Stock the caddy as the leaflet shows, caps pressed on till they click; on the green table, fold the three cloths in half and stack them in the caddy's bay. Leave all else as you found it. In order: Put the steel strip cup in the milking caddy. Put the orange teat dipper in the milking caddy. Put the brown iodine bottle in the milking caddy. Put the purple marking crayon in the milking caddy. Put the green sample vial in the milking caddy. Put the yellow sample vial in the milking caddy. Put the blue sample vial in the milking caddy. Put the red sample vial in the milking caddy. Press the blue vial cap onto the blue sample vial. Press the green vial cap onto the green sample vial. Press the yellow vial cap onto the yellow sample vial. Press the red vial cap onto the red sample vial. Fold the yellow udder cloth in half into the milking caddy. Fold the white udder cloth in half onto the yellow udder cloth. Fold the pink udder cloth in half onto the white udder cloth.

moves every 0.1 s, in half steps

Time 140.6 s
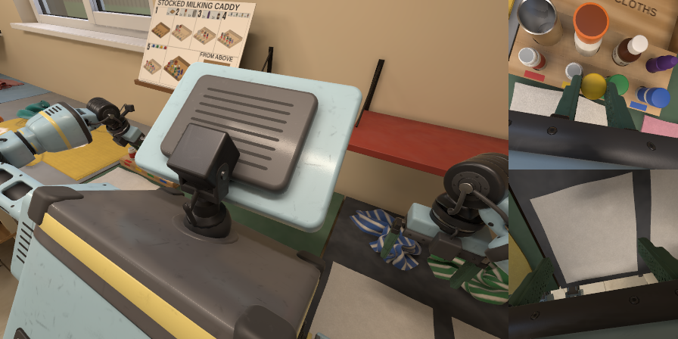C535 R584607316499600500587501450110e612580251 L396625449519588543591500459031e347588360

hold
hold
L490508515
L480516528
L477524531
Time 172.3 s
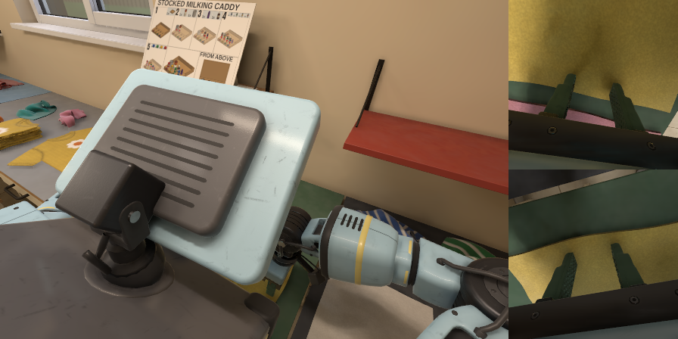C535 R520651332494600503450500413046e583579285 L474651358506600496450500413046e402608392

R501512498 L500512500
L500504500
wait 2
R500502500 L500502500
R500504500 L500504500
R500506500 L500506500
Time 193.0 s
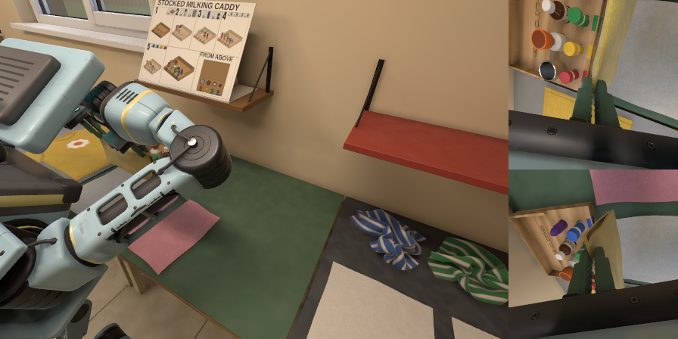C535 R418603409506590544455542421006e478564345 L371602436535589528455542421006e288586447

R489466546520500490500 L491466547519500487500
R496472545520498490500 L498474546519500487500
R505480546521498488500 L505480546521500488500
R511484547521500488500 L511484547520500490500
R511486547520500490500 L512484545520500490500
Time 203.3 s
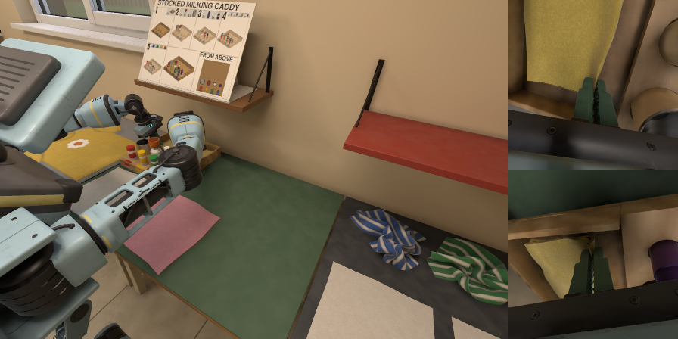C535 R441646468498595531452526416006e456593376 L395646494528595514452526416004e314606449

hold
hold
hold
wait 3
R500488500505500498500 L500488500504500497500
R500476500509500495500 L500476500510500494500
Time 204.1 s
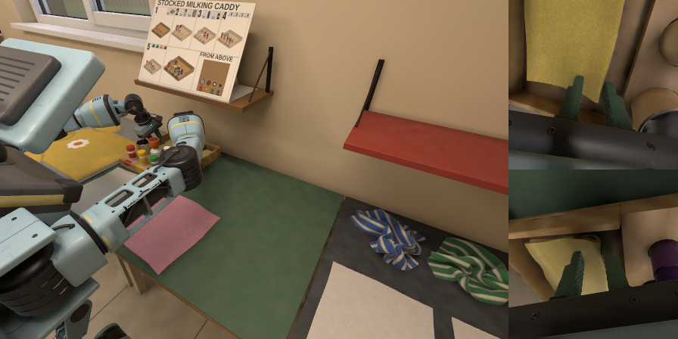C535 R441645468499595532452528417026e457592375 L395646494528595514452527417026e313605449

R501464498515500492500 L500462500516500490500
R500456500519500487500 L498454499520500490500
R501448498524500487500 L498450499524500487500
R497448496527500486500 L499450497525500485500
R497452496524500487500 L498452495525500485500
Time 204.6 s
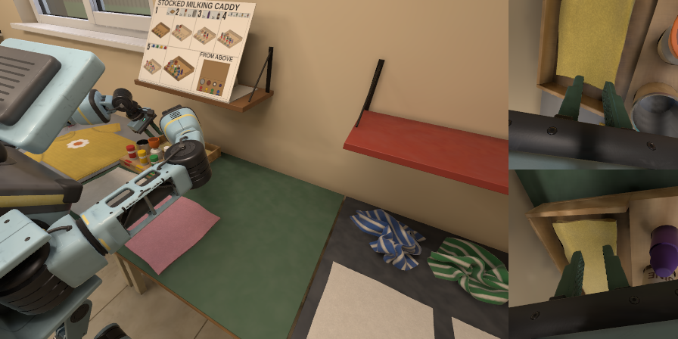C535 R441633467509586550456548424026e464585369 L394633494538587532456548424026e304603450

R497456496521498488500 L498456495522500486500e467488500
R499464497518500491500 L497466496516500490500
R499476497512500493500 L498476499512500493500
R498488499506500496500 L500488500
Re499490497
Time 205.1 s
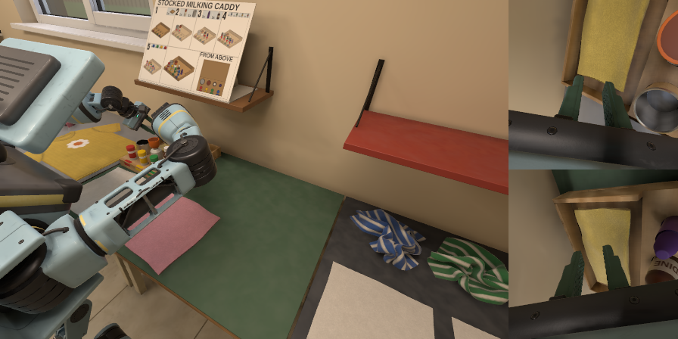C535 R440625467515578561461562432026e467580366 L394625493545578544461562432026e297602449

L500500500
hold
hold
R495498491 L495498491
R491494482501500498500 L489494481503500499500
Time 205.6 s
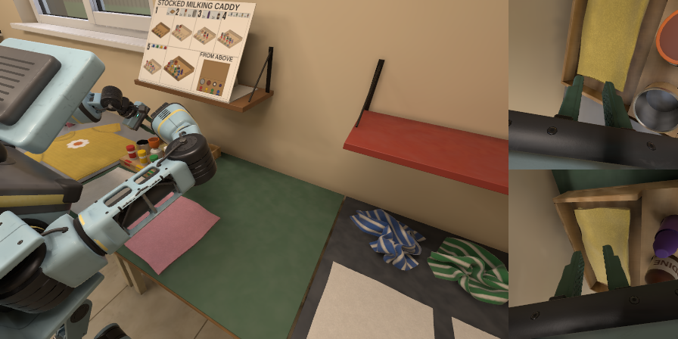C535 R440625466515578561461561432026e467579365 L394625493545578544461561431026e297602449

R485488471503500499500 L482488472
R479486461503500499500 L477486460503500499500
R471486449 L471484449
R465486439497500501500 L465486439496500503500
R458492429488502506500 L458492429489500508500
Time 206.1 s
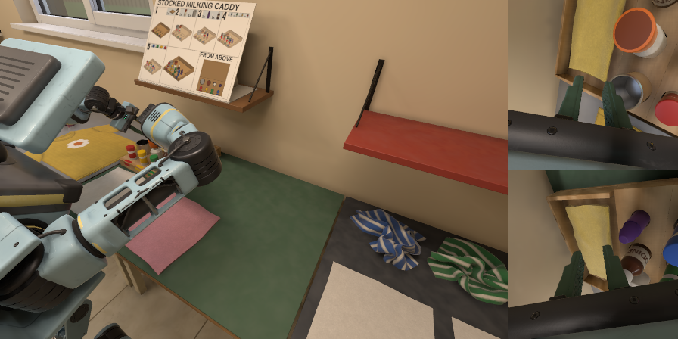C535 R433622454516577562461563432026e471575360 L387622481545577545461562432026e289601448

R455500423479502508500e502476487 L455500423482498514500
R454504420473502510500e498476490 L453506422477498516500
R452506420473502511503 L452506420476498518503e482482496
R449508421473502511500 L449508421475498519500
R448512422471502510506 L447512424475498519507
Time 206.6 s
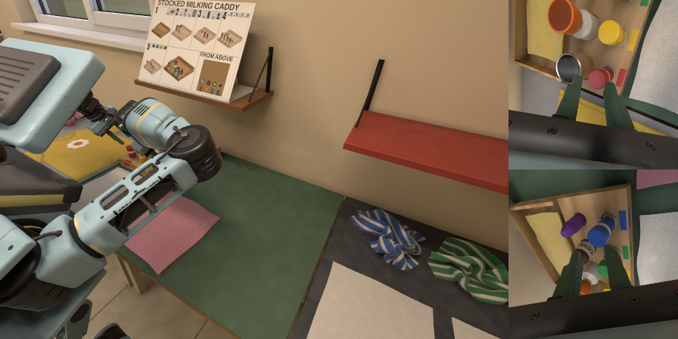C535 R421622435510588546456545423029e471570358 L375622462535588532456545423029e283597447

R446520428470500512500 L446520428475500519500
R442524431470500512507 L444524431475500521507
R442526431469502510500 L444526431475498521500
R444524431469502510504e483502518 L444524431475498519504
R449526436473500510500e487502514 L449526436478500518500
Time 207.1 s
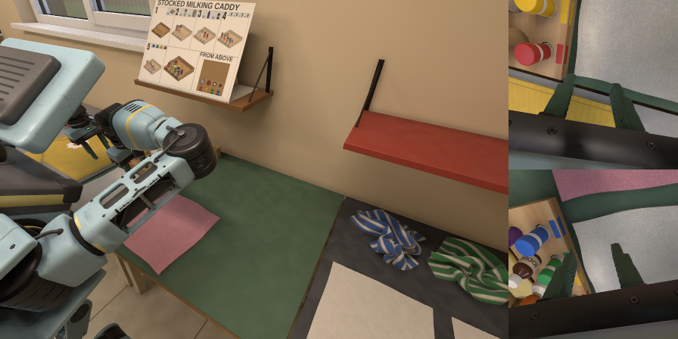C535 R407627416501598521451519415046e468571361 L360627443518598512451519415046e277598445

R456528444478500509500 L454528443479500517500
R468534456483500508500 L466534455483500512500e481506493
R476536467488500506500 L475536468489500508500
R484530477492500503500 L484530477494500504500
R489522486495500502500 L490522484495500502500
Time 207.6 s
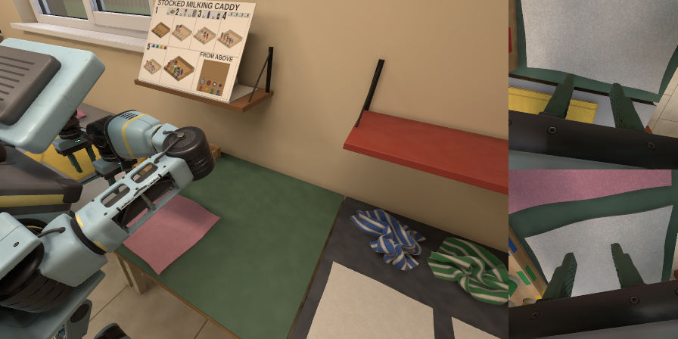C535 R397636403495600504451501413046e466575364 L350636430507600498450501413046e273600444

R494512493 L494512493
hold
hold
hold
R500508500 L500508500
R502520501 L500520500
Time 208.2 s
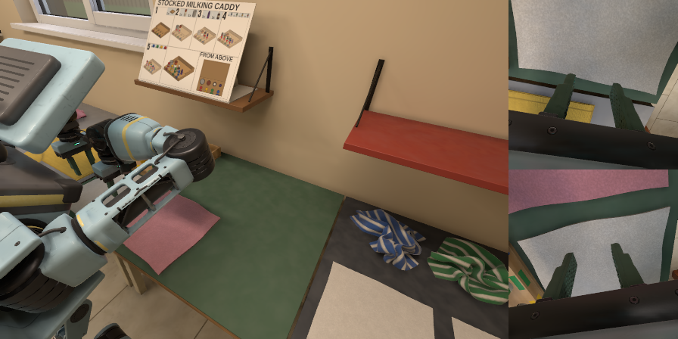C535 R396638402494600503450500413046e466576365 L349638429506600496450500413046e272601443

R504532502 L500532500
R504540502 L501540498
R504544502 L500544500
R504544502 L502544501
R504536502 L502534501
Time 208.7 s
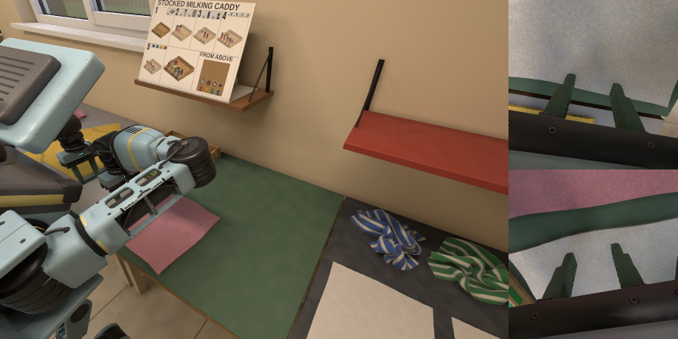C535 R397649402494600503450500413046e467582366 L350649429506600496450500413046e271606443

R502524501 L501524498
R501512498 L501512498
L500504500
hold
hold
R500502500 L500502500
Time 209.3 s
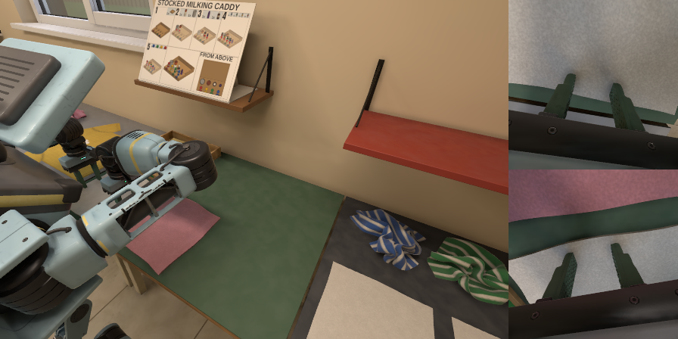C535 R397652402494600503450500413046e467584367 L350652429506600496450500413046e271608442

R500504500 L500504500
R500506500 L500504500
R499506502 L500504500
R499506502 L500506500
L500506500
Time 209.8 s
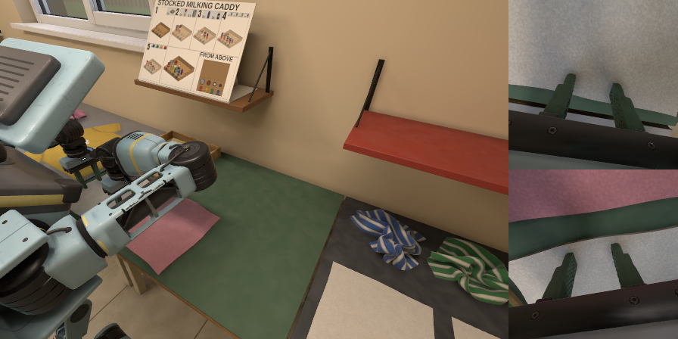C535 R397653402494600503450500413046e467584367 L350653428506600497450500413046e271608442

L500506500
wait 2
R499506502
R499506502500500500493 L500506500500500500493
hold
L500504500
hold
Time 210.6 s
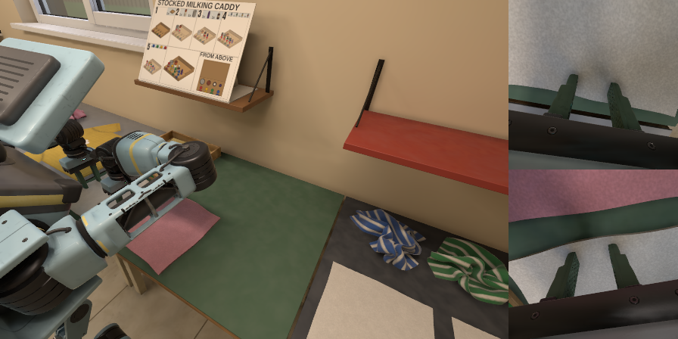C535 R397653402494600503450500413040e467584367 L350653428506600497450500413040e271608442

R500504500502500501493 L500506500500500500494
hold
R500506500 L502504501
hold
R500506500498500499494 L500506500500500500493
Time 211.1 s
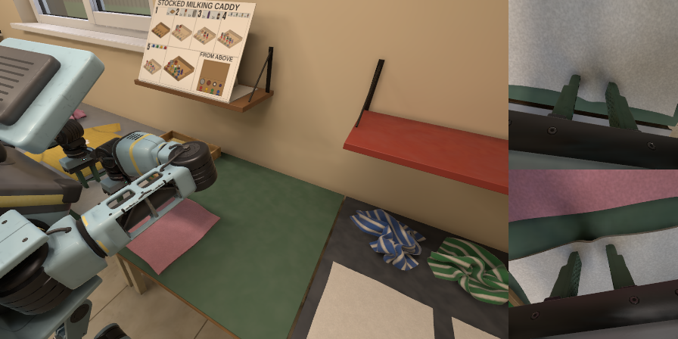C535 R397653402494600504450501413033e467584367 L350653428506600497450500413034e271608442

hold
hold
L500504500
R500506500499500502493 L500504500500500500493
hold
hold
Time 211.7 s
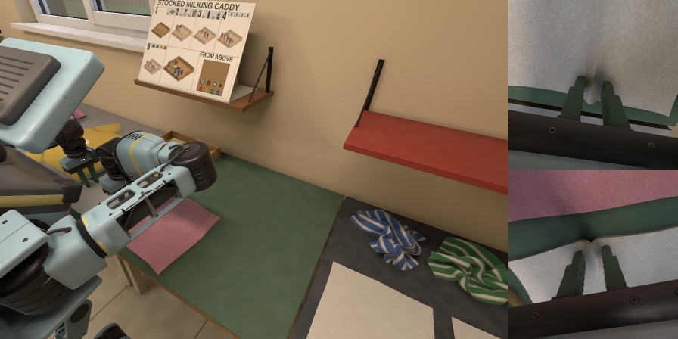C535 R397653402494600503450500413023e467585367 L350653428506600497450500413022e271608442

R500506500500500500500 L501506503
R500506500500500500493 L501506503500500500494
hold
L500504500
hold
R500506500500500500494 L500506500500500500493
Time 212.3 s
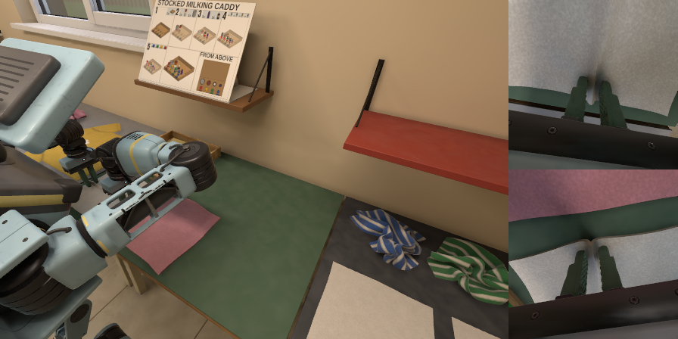C535 R397653402494600504450500413012e467585367 L350653428506600497450500413012e271608442

hold
hold
hold
R500506500498500499495 L500504500500500500496
hold
hold
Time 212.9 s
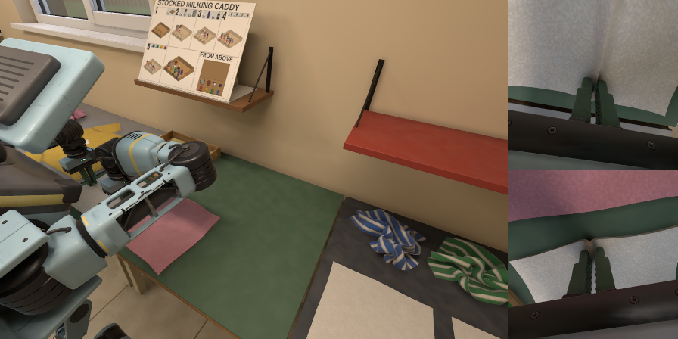C535 R397653402494600503450500413006e467584367 L350653428506600497450501413007e271608442

L500506500
hold
hold
hold
hold
hold
hold
hold
hold
L500504500
hold
L500506500
hold
hold
hold
hold
R502508501
hold
R502506501
hold
hold
hold
hold
hold
hold
hold
hold
hold
hold
hold
hold
hold
hold
hold
R500508500
hold
R502506501
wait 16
R500508500
hold
hold
R502506501
hold
hold
R500500500 L500498500
R500494500 L500490500497500501500
R500484500501500503500 L500482500
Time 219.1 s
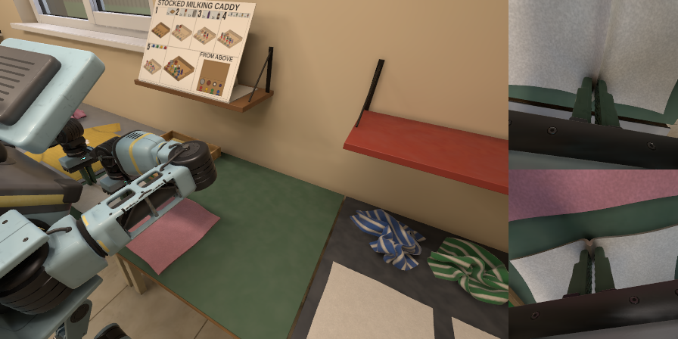C535 R397652402494600503450500413006e467584367 L350652428506600496450500413006e271608442

R500472500501500503490 L500472500
R501462498 L500462500
R500456500 L501456503
R500450500 L501450503498500499500
R501442498 L500442500
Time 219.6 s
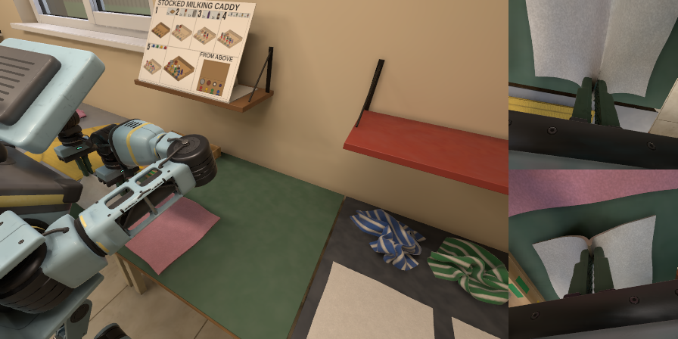C535 R397642402493600504450500413004e468579365 L350642429506600496450499413006e272604443

R499436497501500503500 L500436500499498497500
R500434500504500502500e500466487 L501434503
R506434507509500500500e499462484 L506434507505500494500
R509434513515500496500e501456479 L509434513510502489500
R512434517520500496500 L512434517513502486500
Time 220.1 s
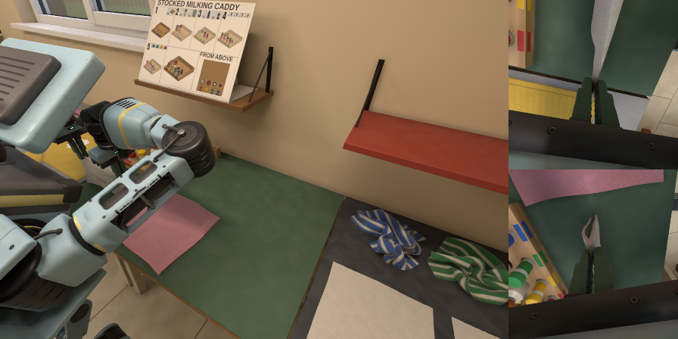C535 R398624404493599511450506413004e468570361 L351624430512599499450505413006e274596444

R513438519522500495500 L513436519516500485500
R516444523521498492500 L516444523517500484500e497474496
R518452526522498491500 L518452526518500484500e497474496
R519458529522500491500 L520460527520500485500e501482498
R522462528522500491500 L523462526519502487500
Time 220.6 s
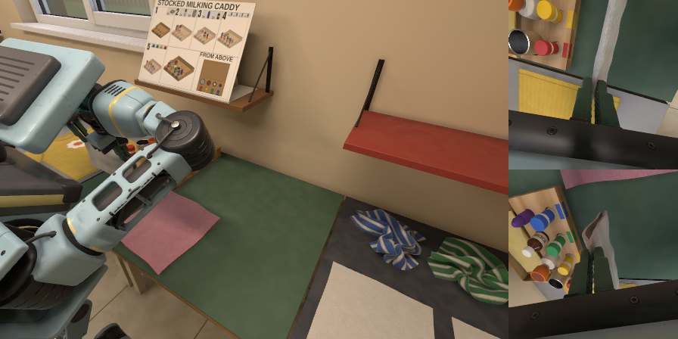C535 R403609411501595532452528417004e468562355 L356609437527595517452528417006e274590444

R522462528522500491500 L522462528519502487500
R522462528522498491500e504494491 L522462528520500485500
R520462527522498491500e509506495 L522462528520500485500
R522466528522500491500e506504496 L522464528519500487500
R525472532523500489500 L525470532519500487500
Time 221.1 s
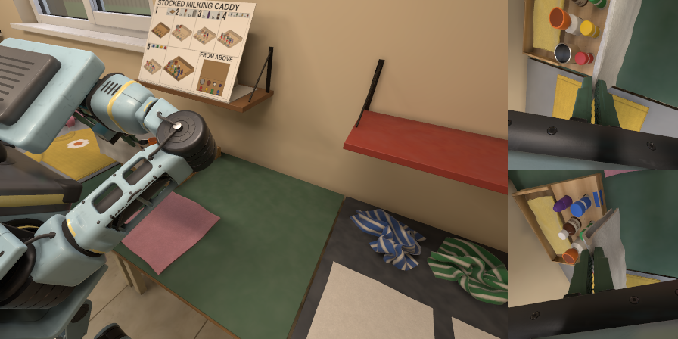C535 R409599418508586550456549424004e470561353 L362599445538586533457548424006e275587444

R528476535523500489500 L526476534519500487500
R527482537521500488500 L528482535521500488500
R529484538521500488500 L529486538521500488500
R529486538521500488500 L529486538521500488500
R529486538521500488500 L529486538521500488500
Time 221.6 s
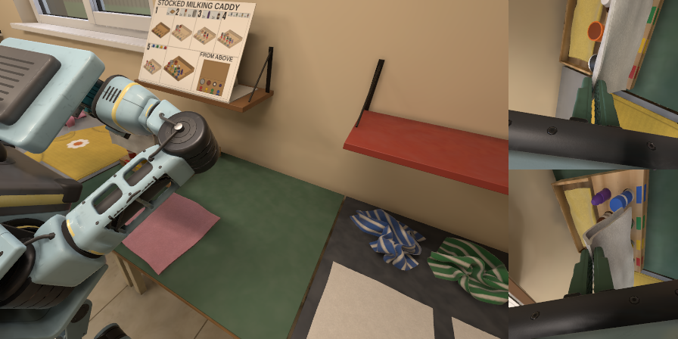C535 R417594428517573566463567435004e471561351 L370594455547574548463566435006e277588445

R529486538521500488500 L529484536521500488500
R529484538521500488500 L529484538521500488500
R529484538521500488500 L529484538521500488500
R528486540521500488500 L528488540519500487500
R529492547520500490500e502506501 L530492545519500489500
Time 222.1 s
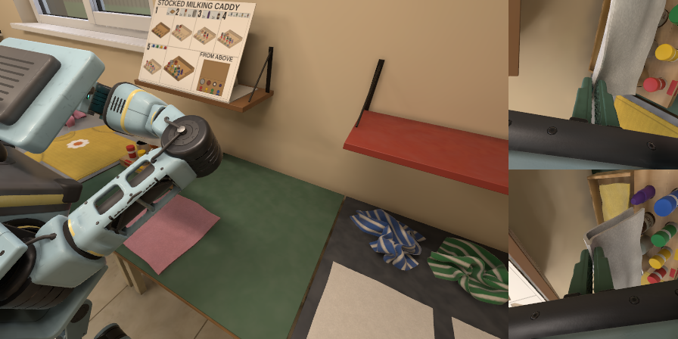C535 R424590439524557578471581449004e472562351 L378590466555558560471581449006e279591446

R532498553518500491500 L532498553516500490500e509514504
R533500557515500492500 L535502556515500492500e514510504
R534502560515500492500 L534502560515500492500
R534504560515500492500 L534504560515500492500
R533510557514500493500 L534508560512500493500
